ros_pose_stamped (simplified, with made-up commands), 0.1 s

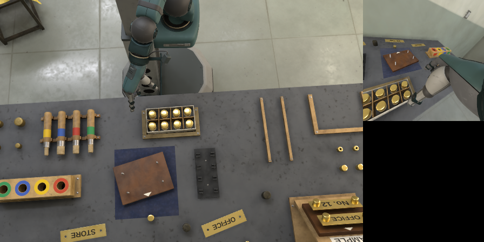R -57 -415 169, 26 -27 -93, -72 -69 0, 64, tips 15 -7 125, 15 100 125, 7 43 74. Base. Camera 55 -785 1207, 1 27 -96, 100 -2 1
pose: {position: {x: -0.0572, y: -0.4148, z: 0.1685}, orientation: {x: 0.903, y: -0.385, z: 0.174, w: 0.073}}
gripper: {position: 0.0635}
thumb: {thumb_x: 0.0146, thumb_y: -0.0065, thumb_z: 0.1245}
index: {index_x: 0.0149, index_y: 0.1004, index_z: 0.1254}
middle: {middle_x: 0.0067, middle_y: 0.0435, middle_z: 0.0737}
base: {forward: 0.0000, left: 0.0000, turn_left: 0.000}

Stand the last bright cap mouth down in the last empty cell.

finished: true
